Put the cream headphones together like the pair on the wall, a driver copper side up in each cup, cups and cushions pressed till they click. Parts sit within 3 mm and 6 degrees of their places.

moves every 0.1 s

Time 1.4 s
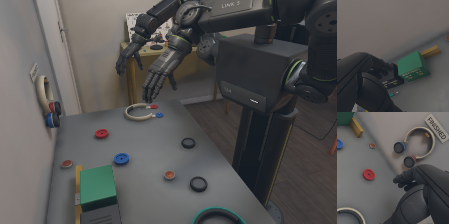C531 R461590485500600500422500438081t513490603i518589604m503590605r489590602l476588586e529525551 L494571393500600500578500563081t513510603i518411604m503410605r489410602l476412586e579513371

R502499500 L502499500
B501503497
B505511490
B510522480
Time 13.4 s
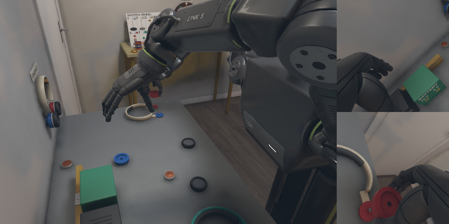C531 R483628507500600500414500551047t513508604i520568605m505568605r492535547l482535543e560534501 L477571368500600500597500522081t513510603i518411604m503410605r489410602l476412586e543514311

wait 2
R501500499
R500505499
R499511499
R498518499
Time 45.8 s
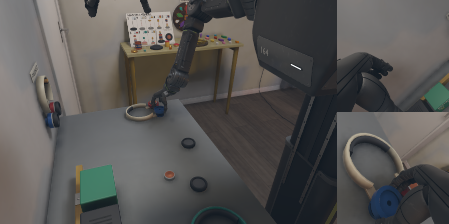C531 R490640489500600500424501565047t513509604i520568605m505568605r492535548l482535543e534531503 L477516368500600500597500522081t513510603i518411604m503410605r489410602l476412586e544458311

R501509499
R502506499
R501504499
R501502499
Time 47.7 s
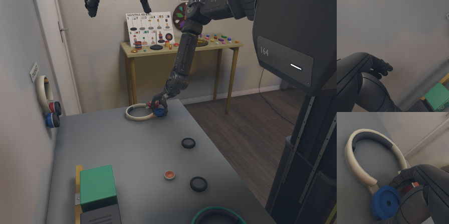C531 R490642489500600500424500565056t513504604i520573605m505573605r492535550l482534546e532533502 L477516368500600500597500522081t513510603i518411604m503410605r489410602l476412586e544458311

R502486498l500500502
R503488498r500500504l501500501
Rl501500501
hold
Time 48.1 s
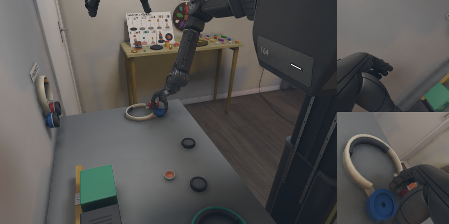C531 R490638488500600500424500565056t513504604i520573605m505573605r492534554l482533548e535530504 L477515368500600500597500522081t513510603i518411604m503410605r489410602l476412586e544458311

Rl500500501
Rl500500501
hold
Rt500503500i500497500m500497500
Rt500509500i500492500m500492500
R501499499t500512500i500488500m500488500
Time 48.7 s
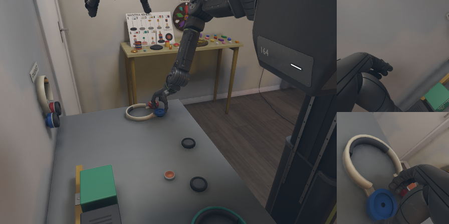C531 R490638488500600500424500565051t513507605i520571605m505571605r492534555l482533550e535530504 L477515368500600500597500522081t513510603i518411604m503410605r489410602l476412586e544458311

Rt500512500i500488500m500488500
Rt500511500i500488500m500488500
Rt500510500i500488500m500488500
Rt500510500i500494500m500493500
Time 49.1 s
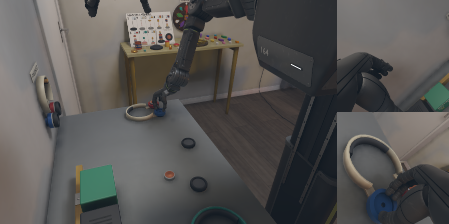C531 R490638488500600500424500565026t513519605i520558606m505558605r492534555l482533550e535530504 L477515368500600500597500522081t513510603i518411604m503410605r489410602l476412586e544458311

Rt500506500i500494500m500495500
Rm500497500
Ri500498500m500499500
R501501499t500507498i499496499m500496499r500500499l500500499
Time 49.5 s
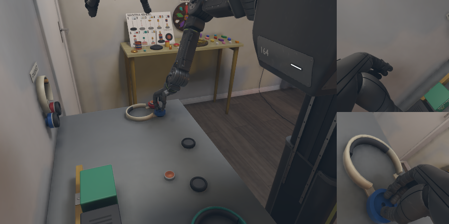C531 R490638488500600500424500565011t513526605i520550606m505550605r492534555l482533550e535530504 L477515368500600500597500522081t513510603i518411604m503410605r489410602l476412586e544458311

R501503499t500502500i500498500m500499500r500499500l500500501
R501506499t500506498i499496499m500497499r500500499l500500499
R501507500t499499500i500501500m500501500r500500501l500500501
R501508499t500499500
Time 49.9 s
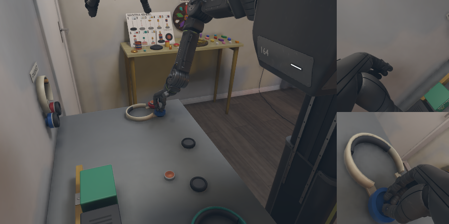C531 R490640488500600500424500565004t513531603i519547605m505548605r492534555l482533550e534532503 L477515368500600500597500522081t513510603i518411604m503410605r489410602l476412586e544458311

R501508500
R502509499t500498501i501503501m500501501
Rt500501500i500501500m500499500
R501510500t501506498i500498499m500497499r500500498l500500498
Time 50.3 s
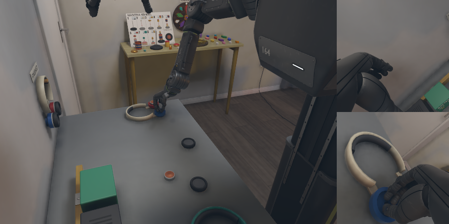C531 R490640488500600500424500565004t513531603i520548604m505549605r492534556l482533550e533532502 L478515367500600500597500522081t513510603i518411604m503410605r489410602l476412586e543458311

R501510500t501511496i499495498m500494497l501500498
R501511500r500500497
Rm500497499l501500498
Rr500500498
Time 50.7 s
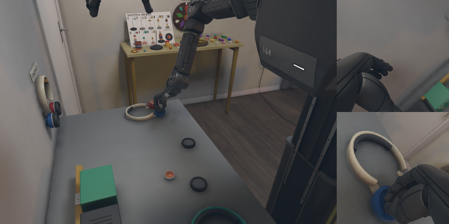C531 R491641487500600499424500565000t512534602i519545603m505544602r492534553l483533548e533533502 L478515367500600500597500522081t513510603i518411604m503410605r489410602l476412586e543459311

hold
Rr500500498l500500498
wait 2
R499492502t502504499i500501501m500502501r499500499
R500483502t501492502i501511503m500512503r499500501l500500501
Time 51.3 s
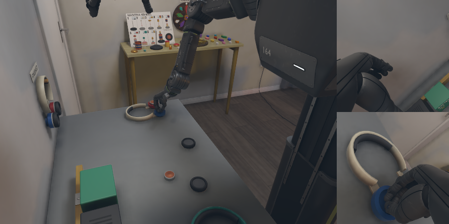C531 R491641487500600499424500565000t512536602i519545603m505544603r492534551l482533546e533533502 L478515367500600500597500522081t513510603i518411604m503410605r489410602l476412586e543459311

R500471499501499500500t500477504i502521503m501522503r500500503l500500503
R503464492501497500500t499472503i501523501m500521502
R506464475500491500500m500516500r500500503
R507469458500485500500l500500502
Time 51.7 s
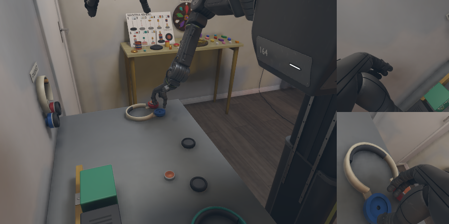C531 R490630486500600500421500562042t512512605i520567606m506567606r492534554l482533548e539527506 L477515368500600500597500522081t513510603i518411604m503410605r489410602l476412586e544458311

R507481444500481500500r500500502
R506491436500479500500i500501500
R507497432499479500500r500500501
R508499431499479500500e471516484
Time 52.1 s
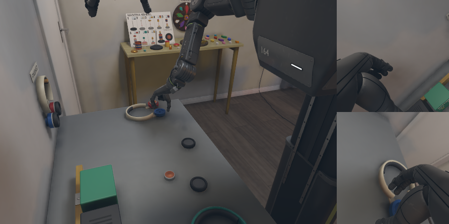C531 R492626465501600500409500542050t512508605i520570605m506570605r492534555l482533550e536529505 L477516368500600500597500522081t513510603i518411604m503410605r489410602l476412586e543459311

R509499430499479500500
R509499430500479500500
R509499430500479500500
R509499431499479500500e466521470
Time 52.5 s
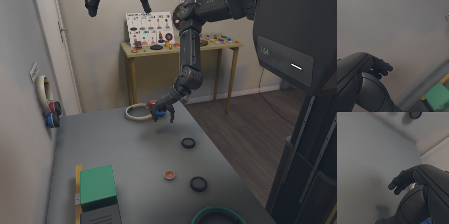C531 R495625442500600501402500518050t512508605i520570605m506570605r492534555l482533550e525536497 L477515368500600500597500522081t513510603i518411604m503410605r489410602l476412586e544458311

R509500431499479500500e466521466
R509500431499479500500e466521462
R509499431500479500500e467520459
R509499431500479500500e469519456
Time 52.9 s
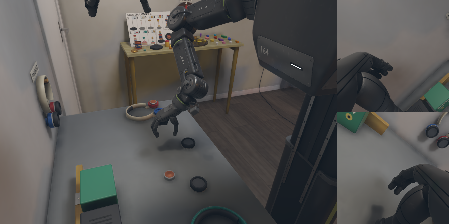C531 R498626418500600500400500494050t512508605i520570605m506570605r492534555l482533550e513543484 L477516368500600500597500522081t513510603i518411604m503410605r489410602l476412586e544458311

R509500433500479500500e472517454
R508503436499479500500e476514455
R507509446499479500500e482511461
R506514458499479500500e488509469
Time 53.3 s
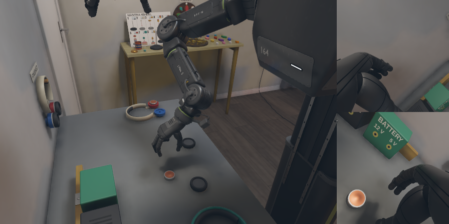C531 R500627397500600500405500469050t512508605i520570605m506570605r492534555l482533550e504549469 L477515368500600500597500522081t513510603i518411604m503410605r489410602l476412586e544458311

R504516474499481500500e493505481
R503515487499485500500
R502510495500491500500
hold
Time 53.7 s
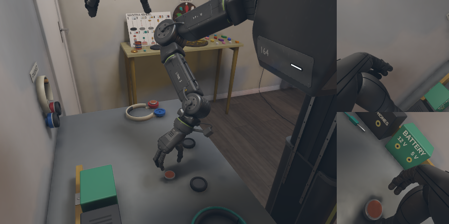C531 R501632390500600500412500452050t512508605i520570605m506570605r492534555l482533550e503550464 L477515368500600500597500522081t513510603i518411604m503410605r489410602l476412586e544458311

hold
hold
hold
R500503500m500499500
R500508500t501505500i500497500m500497500r500500499
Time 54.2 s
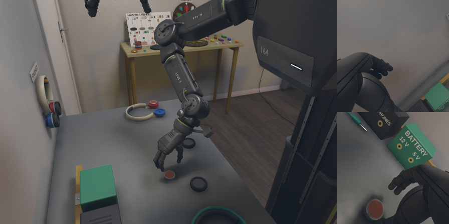C531 R501633390500600500413500451050t512508605i520570605m506570605r492534555l482533550e503550464 L477515368500600500597500522081t513510603i518411604m503410605r489410602l476412586e544458311

R499514499t500502500i500498500m500498500r499500500
R499519499t500502500r499500500
R500522499t500508499i499495500m500495499r500500499l500500499
R500522499t500502500i500499500m500499500r501500500l501500500
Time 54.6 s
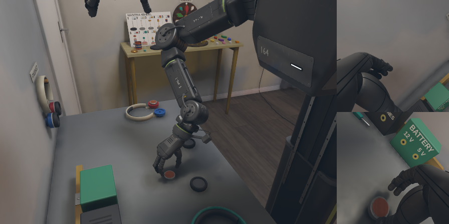C531 R500639390500600500413501451044t512511605i520568605m506567605r491534555l482533550e504554462 L477515368500600500597500522081t513510603i518411604m503410605r489410602l476412586e544458311

R501518500t501508499i500496499m500496499r501500499l500500499e502508494
R501513500t500498500i500501500m500501500r500500501l500500501
hold
hold
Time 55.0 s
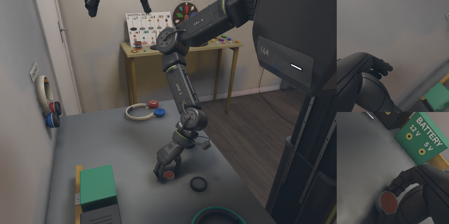C531 R500644389500600500413500451037t513515604i520565605m506565605r492534555l482533550e505556461 L477515368500600500597500522081t513510603i518411604m503410605r489410602l476412586e544458311

hold
Rt500499500
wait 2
Rt500505500i500495500m500496500
hold
R501500500t500505500i500495500m500496500
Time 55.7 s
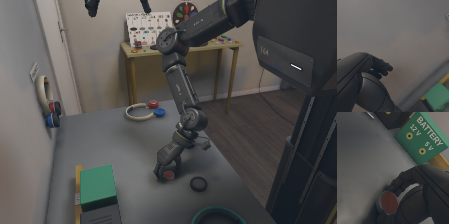C531 R500644390500600500413500451035t512515604i520563605m506564605r492534556l482533550e505556461 L477515368500600500597500522081t513510603i518411604m503410605r489410602l476412586e544458311

Rt500501500i500495500m500496500
Ri500499500m499500500
Rt501506499i500497499m500498499r500500499l501500499
Rt501513498i500495499m500497499r500500497l501500498
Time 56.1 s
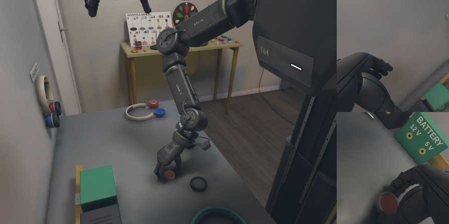C531 R500644390500600500413500451033t512516604i520562605m505562605r492534555l482533550e505556461 L477515368500600500597500522081t513510603i518411604m503410605r489410602l476412586e544458311

Rt501516497i499493499m500494499
R501496499i499493499l501500498
R501490499t501515497i499491498m499492498r500500498l501500498
R501481501r500500498
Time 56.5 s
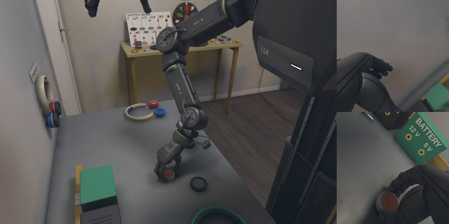C531 R500642389500600500413501451031t512518604i520561605m505561605r492534552l483533547e505556461 L477516368500600500597500522081t513510603i518411604m503410605r489410602l476412586e544458311

R500471504r500500498l500500498
R499465514500503500500m500493498r500500498l500500498e497478521
R497464530500509500500e503475531
R496471546500516500500t502515497r500500498l500500498e511476540
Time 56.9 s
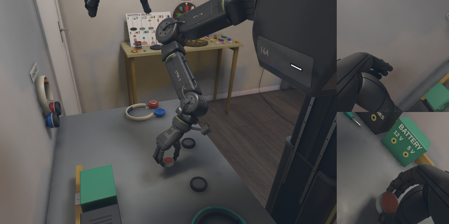C531 R500631396500600500410500456031t512517604i520561605m505561605r492533550l482533545e504549468 L477515368500600500597500522081t513510603i518411604m503410605r489410602l476412586e544458311

R495481557500520500500e520480545
R494491563500521500500e525482546
R494497566500521500500r500501499l500501499e529483544
R494499567501521500500e531483541
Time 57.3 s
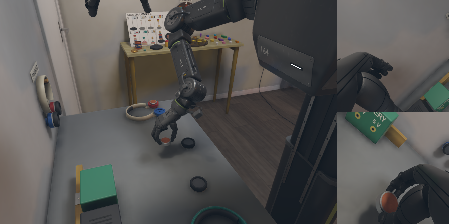C531 R497628417501600499402501479031t512517604i520561605m505561605r492534549l482533544e512543483 L477515368500600500597500522081t513510603i518411604m503410605r489410602l476412586e544458311

R494500567501522501500e531482537
R494500566501522501500
R494500566500522500500r500501499l500501499
R494499566501522500500
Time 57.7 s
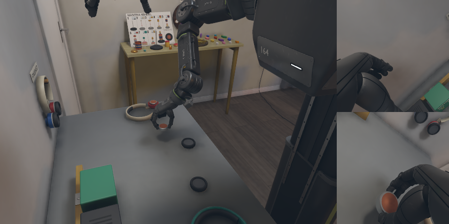C531 R495628440500600499400500505031t512517604i520561605m505561605r492535548l482534543e523536496 L477515368500600500597500522081t513510603i518411604m503410605r489410602l476412586e544458311

R493499566501521500500
R493499566501521500500
R493499566501521500500r499501499
R494499565500522501500
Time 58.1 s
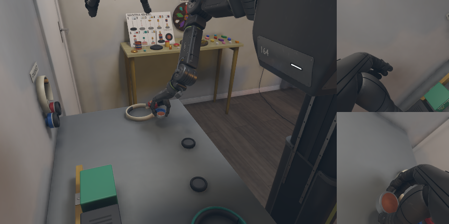C531 R492628463501600500405501530031t512517604i520561605m505561605r492535547l482535543e534530503 L477515368500600500597500522081t513510603i518411604m503410605r489410602l476412586e544458311

R494499563500522501500
R495499557501522500500
R495498549501522500500
R497498538501520500500
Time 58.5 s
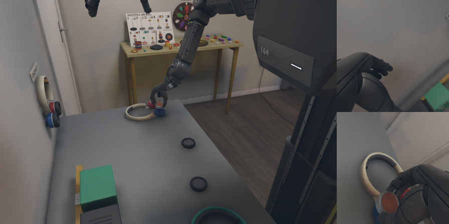C531 R490628482501600499416501554031t512517604i520561605m505561605r491536547l482535543e540526507 L477515368500600500597500522081t513510603i518411604m503410605r489410602l476412586e544458311

R498498527501517501500
R499499516501512500500
R500499508501507500500
R501499502500503500500
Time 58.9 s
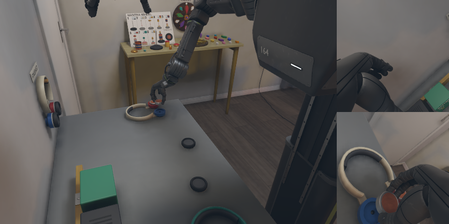C531 R489628488500600500424500565031t512517604i520561605m505561605r491536547l482535543e541526507 L477516368500600500597500522081t513510603i518411604m503410605r489410602l476412586e544458311

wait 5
R501500499
hold
hold
hold
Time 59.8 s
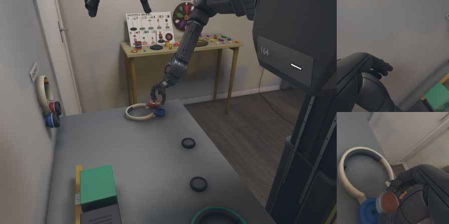C531 R489628488500600500424500565031t512517604i520561605m505561605r491536547l482535543e540526507 L477516368500600500597500522081t513510603i518411604m503410605r489410602l476412586e544458311

R502502499
R503507499
R504512500
R503515500
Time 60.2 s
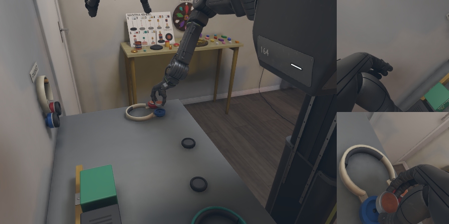C531 R489630488500600500424500565031t512517604i520561605m505561605r491536547l482535543e539527506 L477515368500600500597500522081t513510603i518411604m503410605r489410602l476412586e544458311

R503515500e487507494
R502514499
R501511500
R501509500
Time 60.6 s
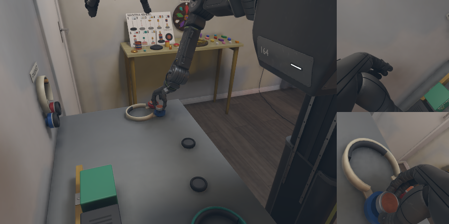C531 R490636488500600500424500565031t512517604i520561605m505561605r491536547l482535543e536529504 L477516368500600500597500522081t513510603i518411604m503410605r489410602l476412586e544458311

R501507500
R501506499
R501504499
R502503499
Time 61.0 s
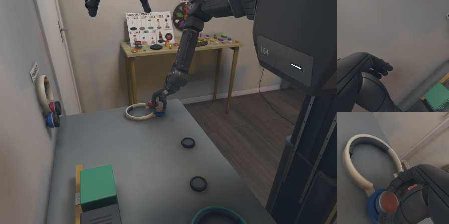C531 R490638488500600500424500565031t512517604i520561605m505561605r491536547l482535543e534531503 L477515368500600500597500522081t513510603i518411604m503410605r489410602l476412586e544458311

hold
hold
hold
Rt502512498i499494499m500495499
Rt501504500i499498500m500498500
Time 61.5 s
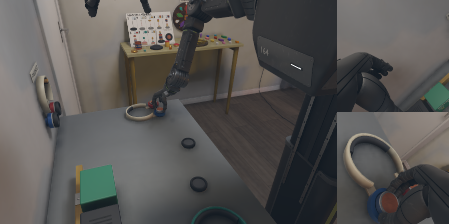C531 R490639488500600500424500565031t513517604i520561605m505561605r491536547l482535543e534531503 L477515368500600500597500522081t513510603i518411604m503410605r489410602l476412586e544458311

Rt500499500i500501500m500501500
Rt500499500i500501500m500501500
Rt500499500i500502500m500502500
Rt500498500i500502500m500503500
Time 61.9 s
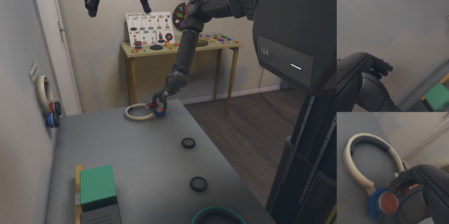C531 R490639488500600500424500565035t513515605i520563605m505563605r491536547l482535543e534531503 L477516368500600500597500522081t513510603i518411604m503410605r489410602l476412586e544458311

Rt500494500i500505500m500506500r500499501l500500501
Rt500489500i500511500m500511500r500498503
Rt500486500i500515500m500515500r500499505l501498504
Rm500511500r500499504l500499503
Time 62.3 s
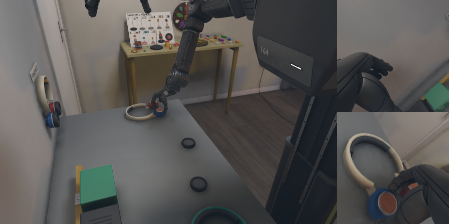C531 R490639488500600500424500565055t513506605i520573606m505573605r491534549l482534544e534531503 L477515368500600500597500522081t513510603i518411604m503410605r489410602l476412586e544458311

Rl501499505
Rr500500502l500499503
Rl501499503
Rr500500502
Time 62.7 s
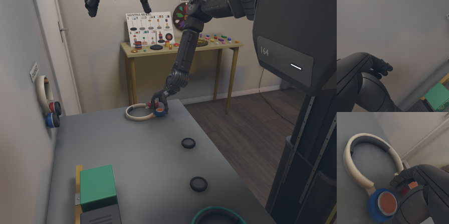C531 R490639488500600500424500565067t513499605i520579605m505579605r491534554l482533549e534531503 L477515368500600500597500522081t513510603i518411604m503410605r489410602l476412586e544458311

hold
R501498499r500500502l500500501
hold
R501496499
R501493499
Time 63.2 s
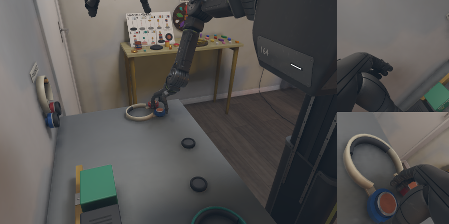C531 R490638488500600500424500565067t513499605i520579605m505579605r491534555l482533550e534531503 L477516368500600500597500522081t513510603i518411604m503410605r489410602l476412586e544458311

R501489499
R501485499500499500500
R503482497500495500500
R504479493500490500500
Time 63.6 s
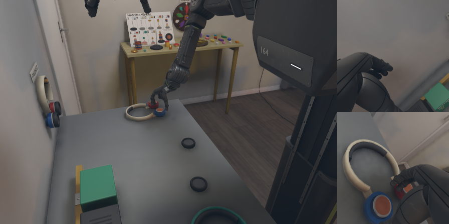C531 R490633488500600500422501562067t513499605i520579605m505579605r491534555l482533550e537528505 L477516368500600500597500522081t513510603i518411604m503410605r489410602l476412586e544458311

R507480489500484500500
R509482484500480500500
R511486481500478500500
R512489478500477501500
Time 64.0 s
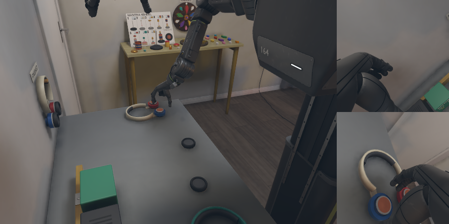C531 R493628482501600500410500543067t513499605i520579605m505579605r491534555l482533550e543524508 L477515368500600500597500522081t513510603i518411604m503410605r489410602l476412586e544458311

R513493477500476501500
R514496477500476500500
R514498477500476500500
R513498477499477500500
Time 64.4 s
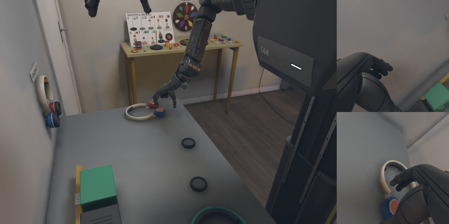C531 R497626475500600501401500516067t513499605i520579605m505579605r491534555l482533550e546523509 L477515368500600500597500522081t513510603i518411604m503410605r489410602l476412586e544458311

R513499476499477500500
R513499476499477500500
R514499476500477500500
R514499476500477500500
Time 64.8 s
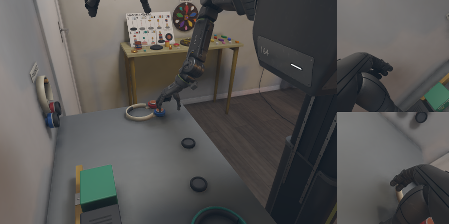C531 R501626467500600500401500489067t513499605i520579605m505579605r491534555l482533550e547522509 L477515368500600500597500522081t513510603i518411604m503410605r489410602l476412586e544458311

R513499477500476500500
R513499476500476500500
R513499476500476500500
R514499476499477500500
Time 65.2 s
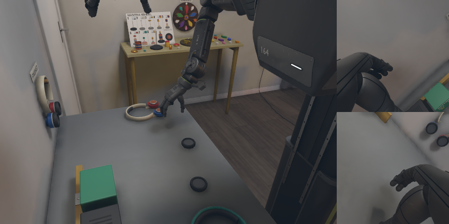C531 R506626459500600500408500461067t513499605i520579605m505579605r491534555l482533550e547523509 L477515368500600500597500522081t513510603i518411604m503410605r489410602l476412586e544458311

R513499476499477500500
R513499477500477500500
R513500477500477500500
R514500476500476500500
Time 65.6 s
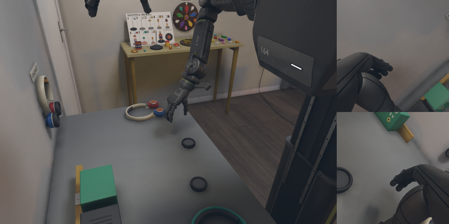C531 R510626451500600500422500438067t513499605i520579605m505579605r491534555l482533550e546523509 L477515368500600500597500522081t513510603i518411604m503410605r489410602l476412586e544458311

R514499476500476500500
R513499476500476500500
R513499476499477500500
R513501476499477500500
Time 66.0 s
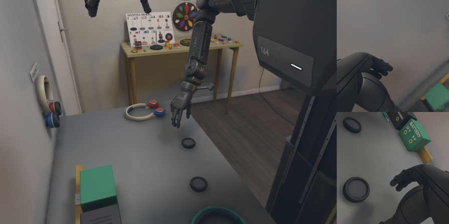C531 R514626443500600500443500418067t513499605i520579605m505579605r491534555l482533550e543525508 L477515368500600500597500522081t513510603i518411604m503410605r489410602l476412586e544458311

R513503476500477500500
R513505477500477499500
R512507478500476499500
R511510481500476500500
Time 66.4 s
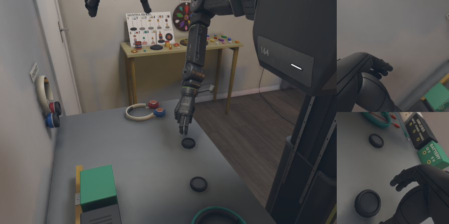C531 R518628435500600500467500406067t513499605i520579605m505579605r491534555l482533550e537528505 L477515368500600500597500522081t513510603i518411604m503410605r489410602l476412586e543458311

R508512485500476500500
R506512490500477500500
R504509495500482500500
R502506498500487500500
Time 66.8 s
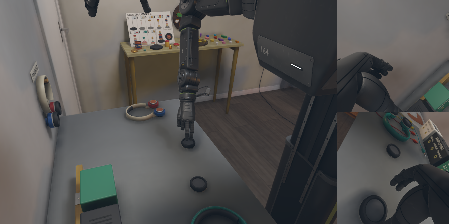C531 R520632432500600500491500400067t513499605i520579605m505579605r491534555l482533550e526529499 L477516368500600500597500522081t513510603i518411604m503410605r489410602l476412586e544458311

R502504499501490500500
R502503499500493500500
R502501499500496500500
R501500499
